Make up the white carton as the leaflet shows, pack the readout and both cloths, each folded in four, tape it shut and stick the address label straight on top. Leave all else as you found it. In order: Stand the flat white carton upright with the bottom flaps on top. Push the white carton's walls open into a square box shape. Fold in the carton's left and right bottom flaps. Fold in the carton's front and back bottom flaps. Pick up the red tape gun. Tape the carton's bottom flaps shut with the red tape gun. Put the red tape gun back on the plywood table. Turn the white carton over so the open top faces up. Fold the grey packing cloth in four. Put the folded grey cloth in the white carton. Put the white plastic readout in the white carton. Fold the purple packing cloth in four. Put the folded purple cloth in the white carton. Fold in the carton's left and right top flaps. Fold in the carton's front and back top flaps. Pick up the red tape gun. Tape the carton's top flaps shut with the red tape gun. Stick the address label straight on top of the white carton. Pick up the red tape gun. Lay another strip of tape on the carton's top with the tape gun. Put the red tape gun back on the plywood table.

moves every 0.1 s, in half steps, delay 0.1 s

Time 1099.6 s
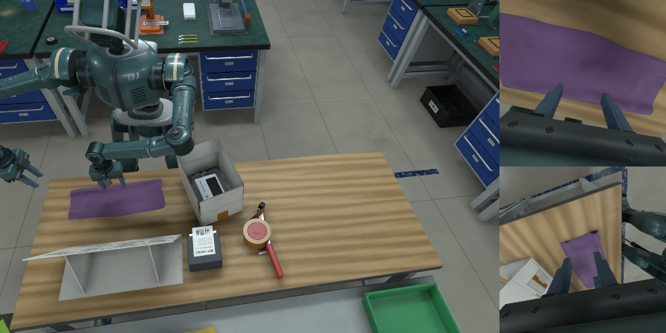C552 R319754423534594503492500600037e262707487 L380777434500600500402500480064e453710440

L500504500
L499520498
L497536497
L496542495
L496542495
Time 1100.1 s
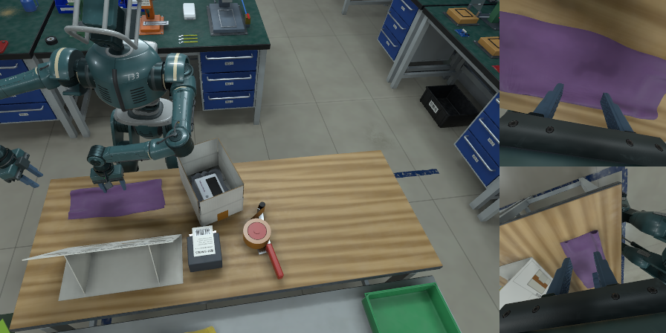C552 R319754423534594503492500600037e262707487 L379782434500600500402500480064e453712440

L497544497
L497540497
L497530499500502500500
L499518498
L500514500
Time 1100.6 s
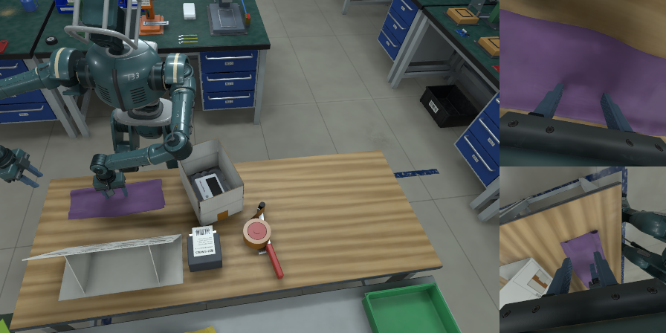C552 R319754423534594503492500600037e262707487 L378792433500600500402500481064e450718441

L500512500
L500506500
L500502500
hold
hold
hold
L500504500
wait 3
L500504500500500500494
hold
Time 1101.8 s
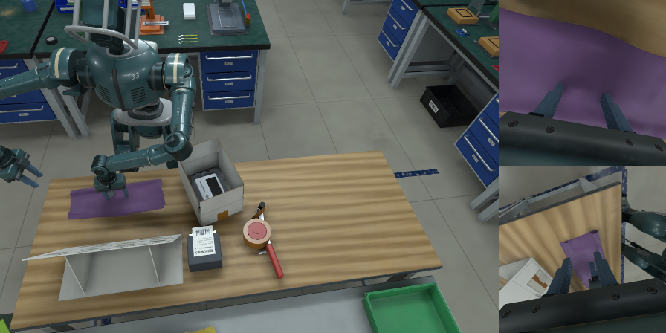C552 R319754423534594503492500600037e262707487 L379794433500600500402500481064e450719441

hold
hold
L500504500500500500496
hold
L501504502500500500496
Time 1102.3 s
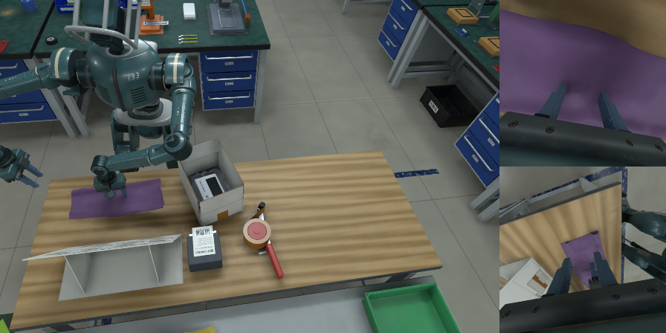C552 R319754423534594502492500600037e262707487 L378794433500600500402500481055e450719441

hold
hold
L501504502500500500496
hold
hold
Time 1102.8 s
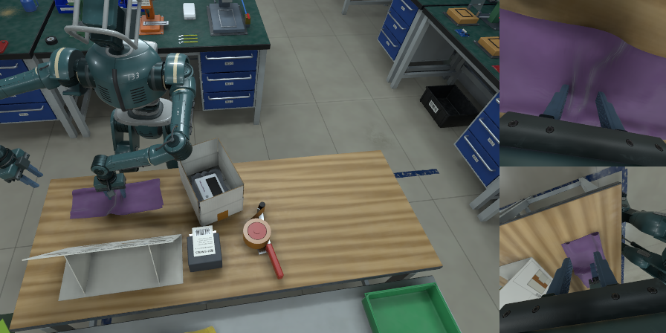C552 R319754423534594502492500600037e262707487 L378794433500600499402500481047e450719441

L501504502503500501495
hold
L501504502500498500500
hold
L501504502500500500500
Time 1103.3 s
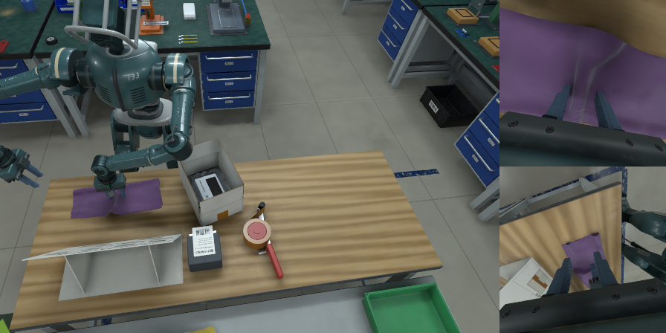C552 R319754423534594503492500600037e262707487 L378794433500600500402500480042e450719441

hold
L501504502500500500497
hold
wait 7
L499504503502500499495
hold
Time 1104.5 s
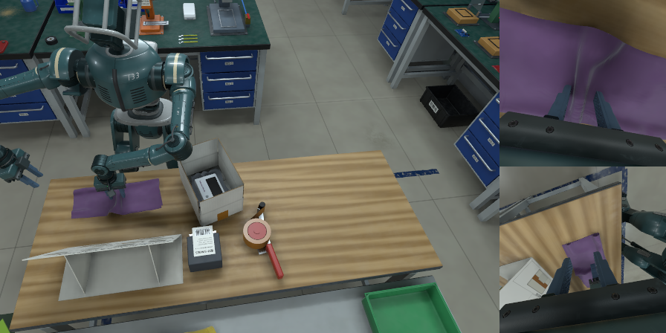C552 R319754423534594503492500600037e262707487 L378794433500600499402500481039e450719441

hold
hold
L501504502500500500496
hold
hold
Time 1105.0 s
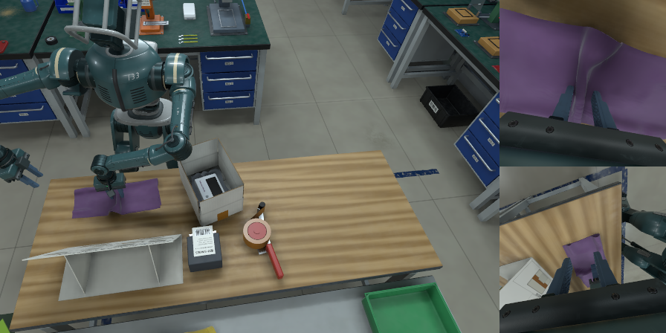C552 R319754423534594503492500600037e262707487 L378794434500600500402500481031e450719441

L501504502500500500495
hold
hold
hold
L501504502500500500496
hold
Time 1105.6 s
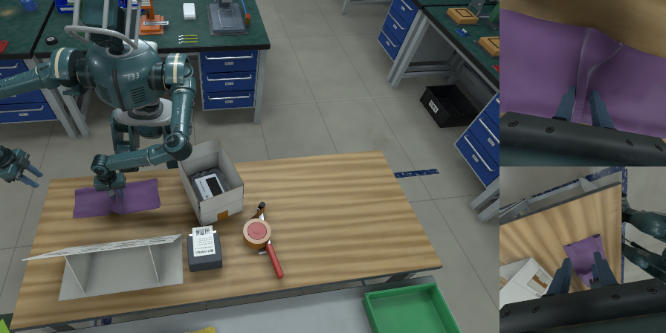C552 R319754423534594503492500600037e262707487 L378794434500600499402500480026e450719441

hold
L501504502502500499495
hold
hold
L501504504500500500496
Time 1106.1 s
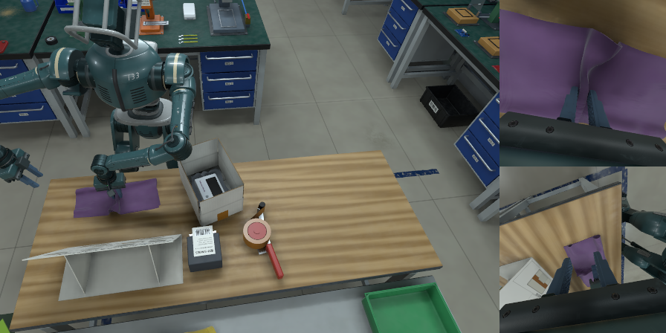C552 R319754423534594503492500600037e262707487 L378794434500600500402500480018e450719441

hold
hold
L501504502502500499493
L501504502502500499493
L501504502500502500495
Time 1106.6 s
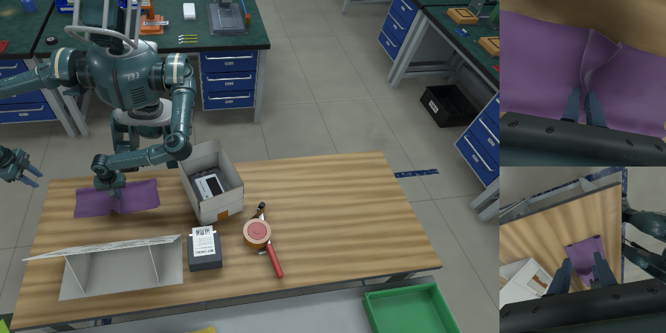C552 R319754423534594503492500600037e262707487 L378794434500600500402500480011e450719441

L501504502500502500495
L503504501500500500495
L501504502502500499495
hold
L501506502
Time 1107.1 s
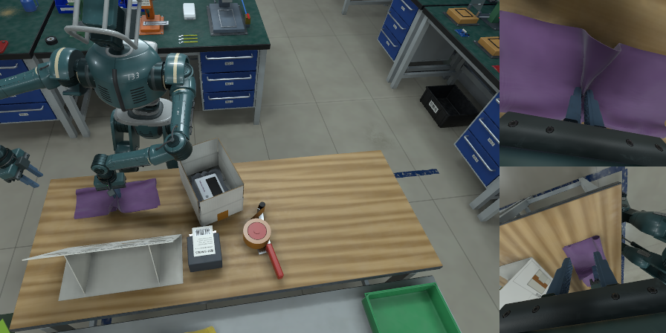C552 R319754423534594502492500600037e262707487 L378794434500600500402500481007e450719441

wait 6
L501504504
L501502504
L501500502
hold
L500498500
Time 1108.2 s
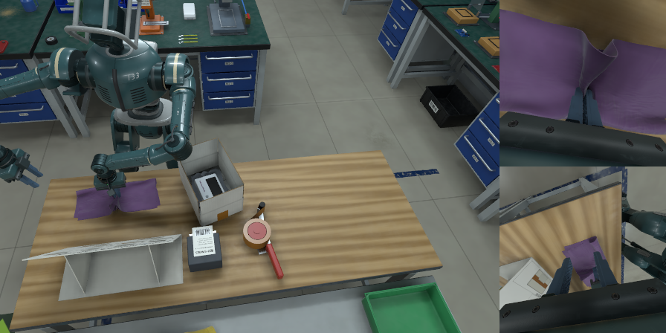C552 R319754423534594503492500600037e262707487 L378794435500600500402500481003e450719441

L500496500
L500488500
L500478500498500501490
L500474500
L500474500
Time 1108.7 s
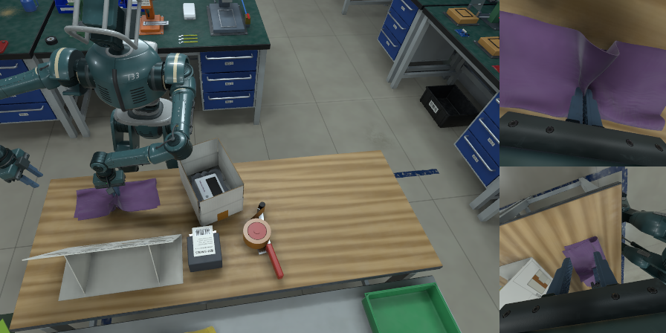C552 R319754423534594503492500600037e262707487 L378790435500600499402500481003e451718441

L500476500
L500476500
L500474500e499480496
L500476500
L500486500
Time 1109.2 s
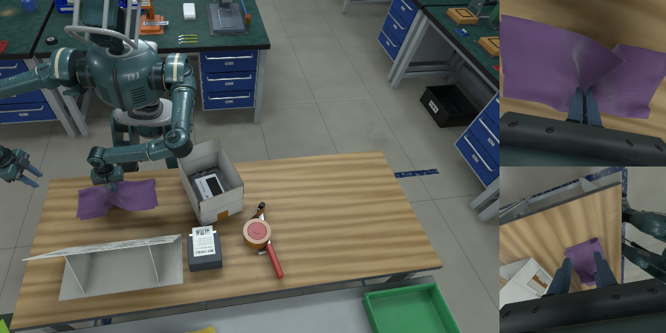C552 R319754423534594503492500600037e262707487 L378783435500600499402500481003e451713440

hold
hold
L500484500
L500466500
L500458500
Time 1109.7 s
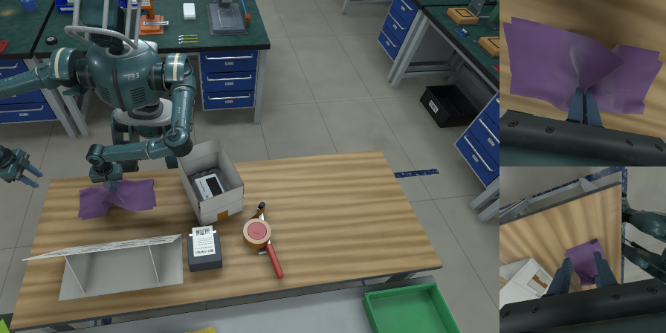C552 R319754423534594503492500600037e262707487 L378780435500600499402500481003e452712440

L500460500
L499460498
L500460500
L500460500
L500460500
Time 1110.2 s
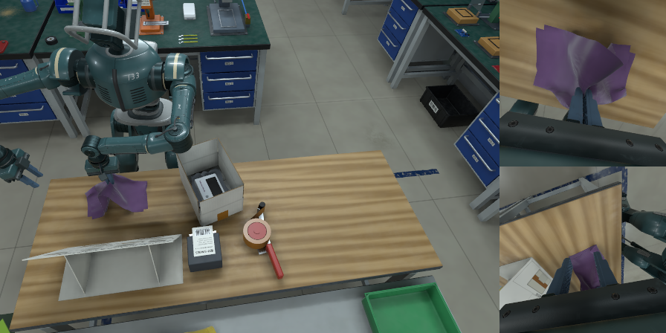C552 R319754423534594503492500600037e262707487 L378768435500600499402500481003e453706439

L500460500
L500460500
L500460500
L500460500
L500462500
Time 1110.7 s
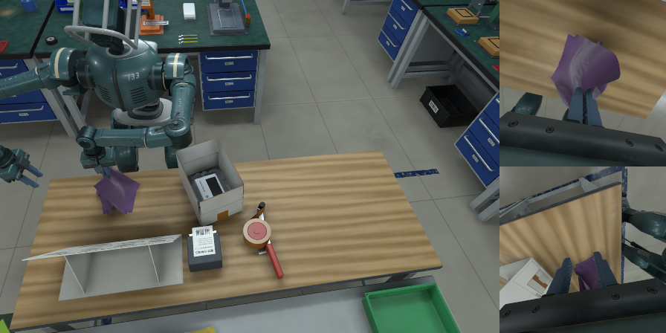C552 R319754423534594503492500600037e262707487 L378757435500600499402500481003e453700439

L500460500
L500460500
L499460498
L499462498
L500464500
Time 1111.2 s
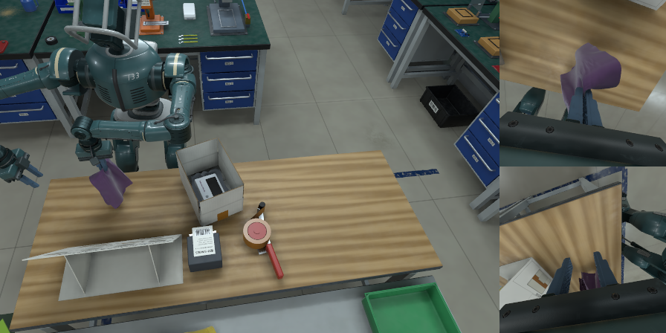C552 R319754423534594503492500600037e262707487 L378746435500600500402500481003e453694439

L500476500
hold
hold
hold
hold
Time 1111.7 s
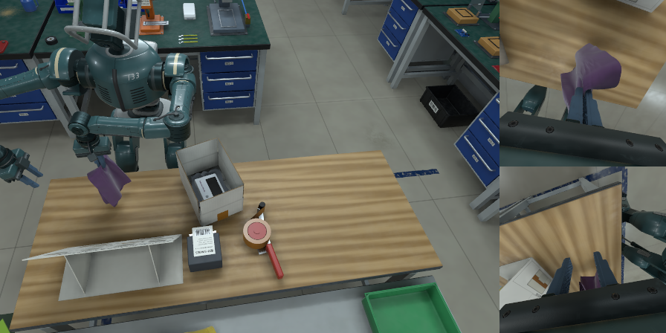C552 R319754423534594503492500600037e262707487 L378742434500600500402500481003e453692440

hold
hold
hold
hold
hold
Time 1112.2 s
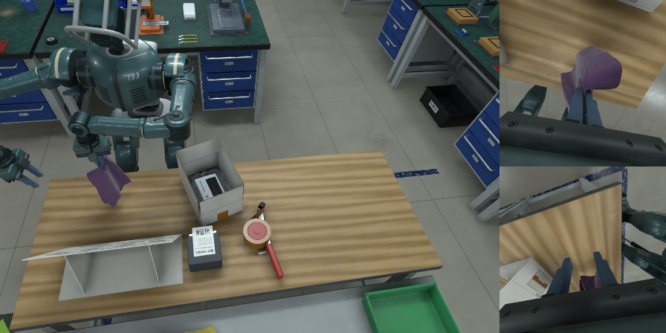C552 R319754423534594503492500600037e262707487 L378742435500600500402500481003e453692440

hold
hold
hold
hold
hold
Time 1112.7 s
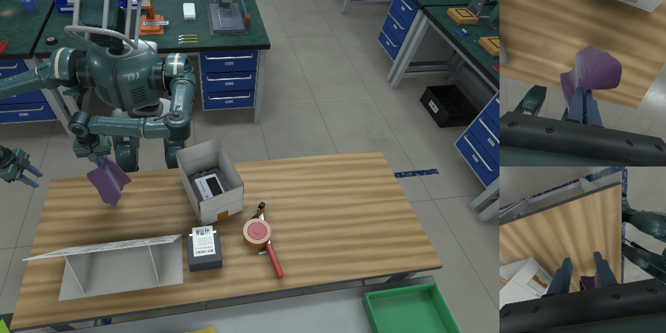C552 R319754423534594503492500600037e262707487 L378742435500600500402500481003e453692440

hold
hold
hold
hold
hold
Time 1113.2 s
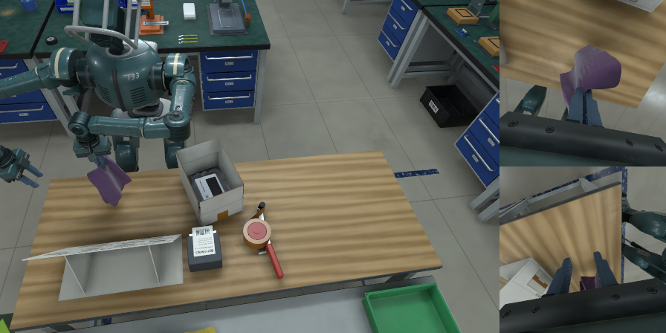C552 R319754423534594503492500600037e262707487 L378742435500600500402500481003e453692440

hold
hold
L487504492
L471508483
L465508478
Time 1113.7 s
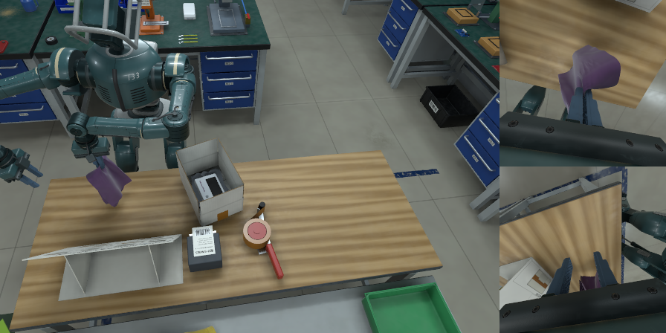C552 R319754423534594503492500600037e262707487 L376743433500600500402500481003e452692439

L465508478
L467510478
L467510478
R500500500499500498500 L465508478
L465508478
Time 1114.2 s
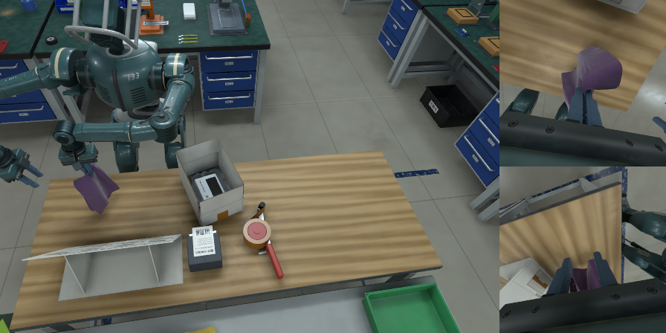C552 R319754423534594502492500600037e262707487 L367745427500600500402500481003e442693439

L465508478
L470508481
L483512489
L499516496
L504516501
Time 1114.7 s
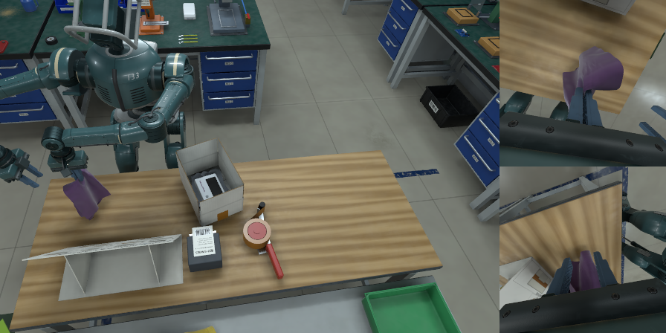C552 R319754423534594502492500600037e262707487 L360748423500600500402500481003e432695440

L506516500
L506518500
L507518502
L514518504501500502500
L524520507
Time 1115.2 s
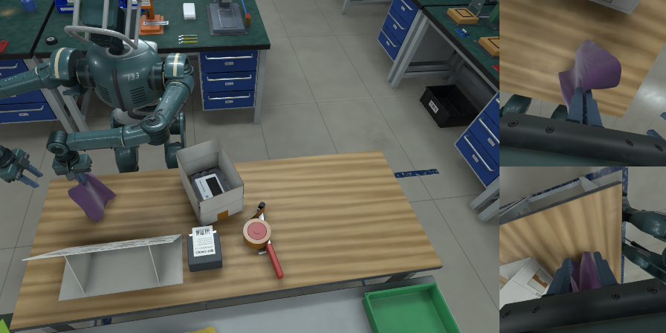C552 R319754423534594502492500600037e262707487 L362753423500600500402500481003e434697440

L528522507501500502500
L528522507499500503500
L528522507499500504500
L530522508
L529522509501500504500
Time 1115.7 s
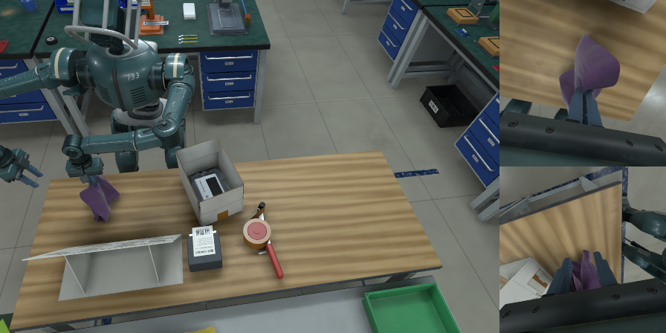C552 R319754423535594502492500600037e262707487 L369759425497600499402497481003e444701439

L529522509499500504500
L529522509499500504500
L529524509499500504500
L530524508499500504500
L529524509499500504500
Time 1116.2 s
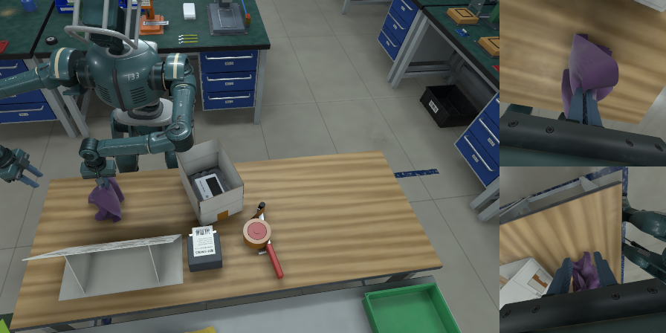C552 R319754423535594502492500600037e262707487 L377766427493600499402493481003e454704439

L529524509499500504500
L529524509499500504500
L529522509499500504500
L529522509499500504500
L529522509499500504500
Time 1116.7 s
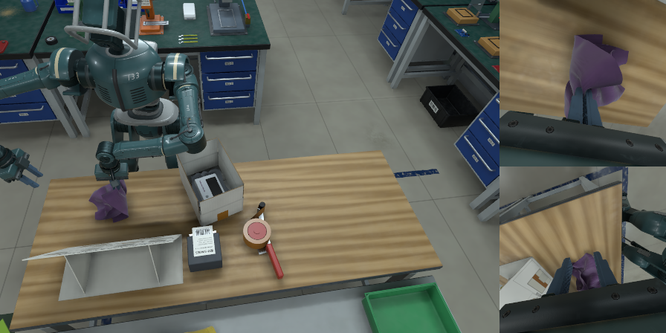C552 R319754423535594502492500600037e262707487 L385772430489599498402488481003e464708441

L529524509499500504500
L529524509499498504500
L529522509498500505500
L527520510498500505500
L526520508500500506500
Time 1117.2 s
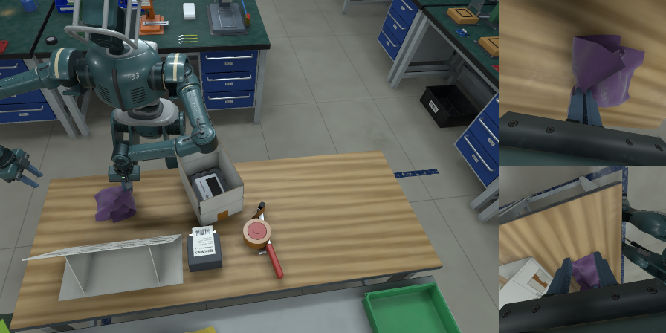C552 R319754423535594502492500600037e262707487 L393778432484599497403484481003e474712445

L526520508500500506500
L527520510499500504500e531502515
L525522510499500504500
L526520508498500505500
L527522510498500505500
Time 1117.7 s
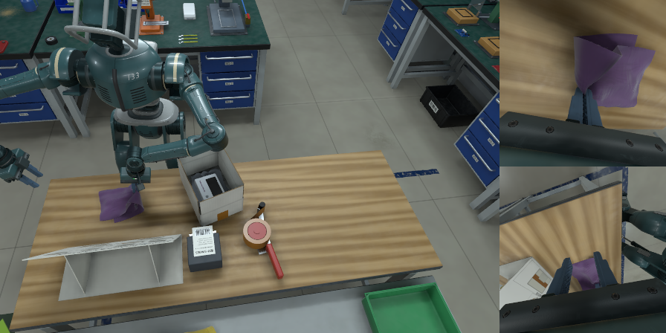C552 R319754423535594502492501600037e262707487 L400784435479598496404479481003e483714449

L524520508500500506500
L522516507
L518512504499500503500
L517510505
L515510505
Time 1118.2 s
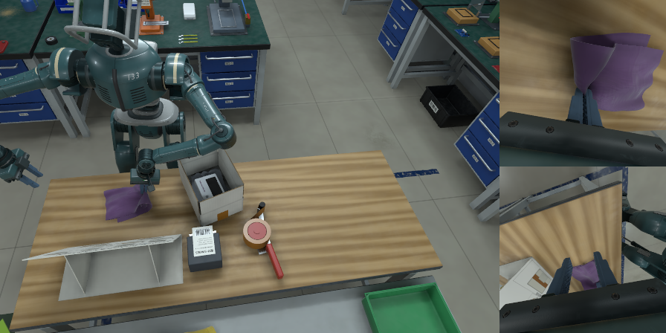C552 R319754423534594502492500600037e262707487 L407789437476597495405475481003e491716454

L517512505501500502500
L517512505
hold
hold
hold
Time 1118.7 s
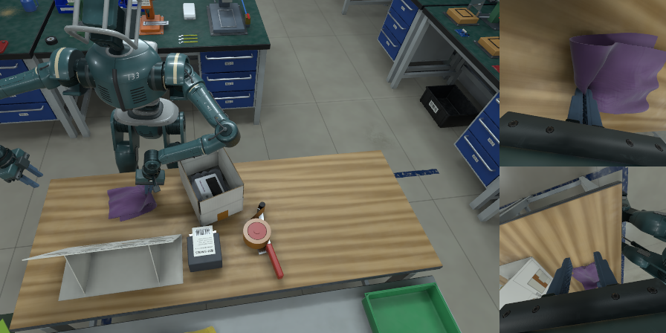C552 R319754423534594502492500600037e262707487 L410791438475597495405474481003e494717457

hold
hold
R525512487498496505500
R551524476497494510500e526506448
R560530471498496511500e529506445 L502502499
R558528471496496512500
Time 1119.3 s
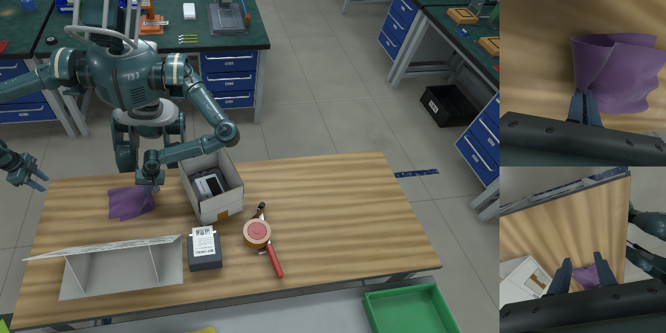C552 R327757420530595502489501599037e265708482 L410791438475597495405474481003e494717457

R556528472495494510500
R558528471495494510500
R558530473496496512500
R558528471494496513500
R558528471495494510500
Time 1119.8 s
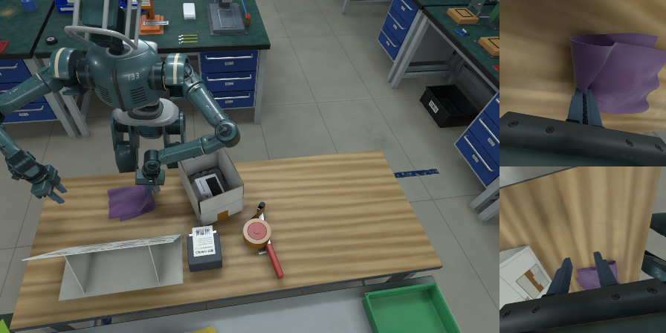C552 R343765412519598500485504599037e276712466 L410791438475597495405474481003e494717457

R558526471495494510500
R558528473495496510500
R558526473495496510500
R558526471495494510500e563500461
R558528471495494510500
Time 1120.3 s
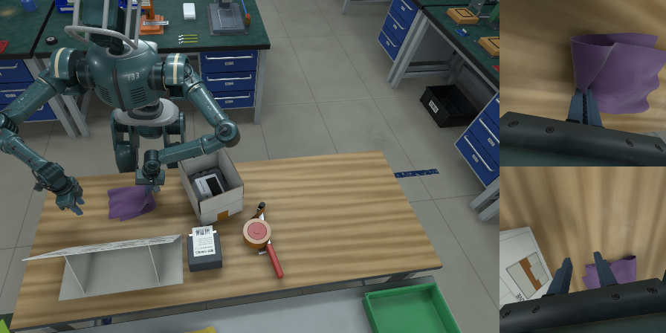C552 R359773405510599496479506598037e292715454 L410791438475597495405474481003e494717457

R558526471495494510500
R557526474495496510500
R555526483496498506500
R553524494
R551522499
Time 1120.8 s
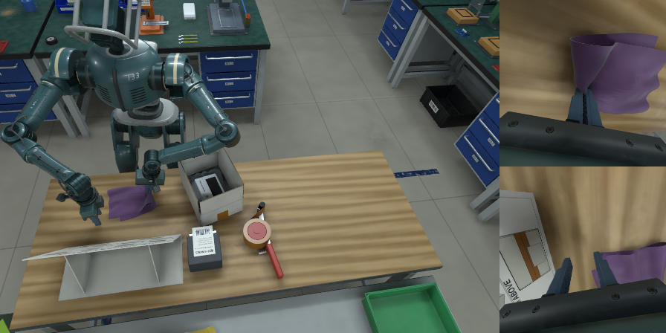C552 R375780399502600493475507597037e311717445 L410791438475597495405474481003e494717457

R551522501
R553522500
R551522499
R551522499
R547520501
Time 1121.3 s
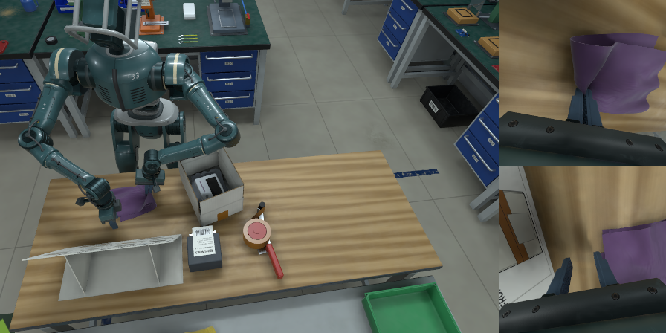C552 R389786399502600493475507597037e324721444 L410791438475597495405474481003e494717457

R530512500
hold
hold
hold
R497506503
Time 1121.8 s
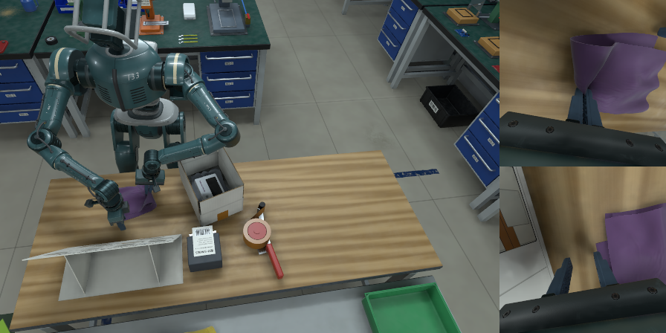C552 R394789399502600493475507597037e331723444 L410791438475597495405474481003e494717457

R494512506
R493516509
R494514508
R498512505
R498510501
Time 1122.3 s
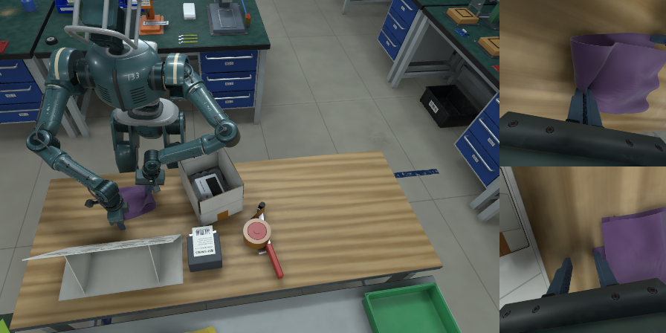C552 R393792400502600493475507597037e329724444 L410791438475597495405474481003e494717457

R500508500
R500506500
hold
hold
R496504499e496496499
R489504498e493494498
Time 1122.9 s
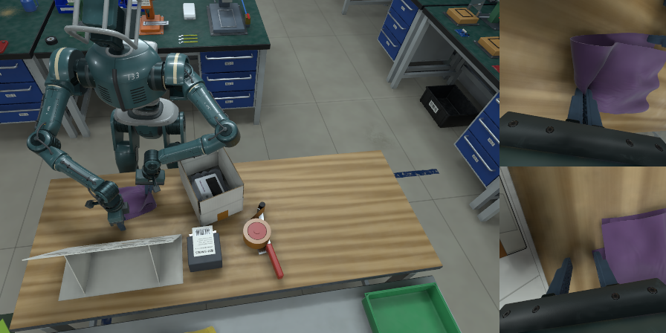C552 R393793400502600493475507597037e329725445 L410791438475597495405474481003e494717457

R484504497
R482504496
R482504496
R482504498
R482504498
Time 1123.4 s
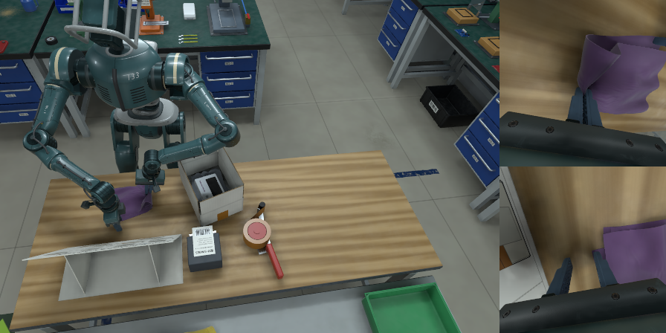C552 R389793400503600493475507597037e326724444 L410791438475597495405474481003e494717457

R482504496
R482504496
R482504498
R482504498
R483504495
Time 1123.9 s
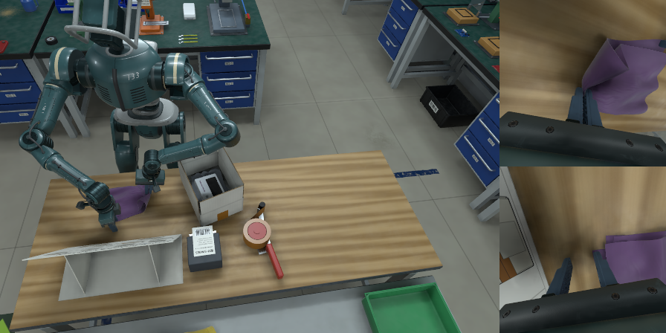C552 R385793399503600493475507597037e323724445 L410791438475597495405474481003e494717457

hold
R493504498
hold
hold
hold
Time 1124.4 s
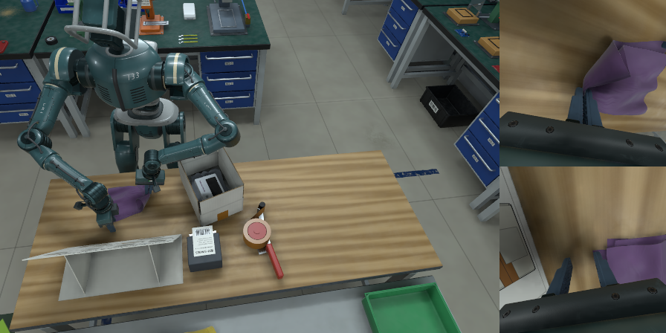C552 R383793399503600493475507597037e322724445 L410791438475597495405474481003e494717457

hold
R497498499 L503500501500500500527
R497492499 L506502500
R497488499 L508502499
R500486500 L506500500
R500484500 L506500500
R500484500 L508500499
